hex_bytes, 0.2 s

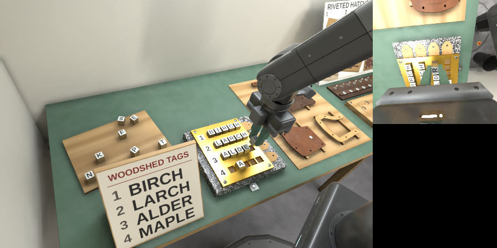R 236 474 402, 0 100 0, 41 0 -91, 17. Base. Camera 554, 8 74 67, 99 -10 0

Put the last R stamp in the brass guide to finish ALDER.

80780B879800800800FFF800800800
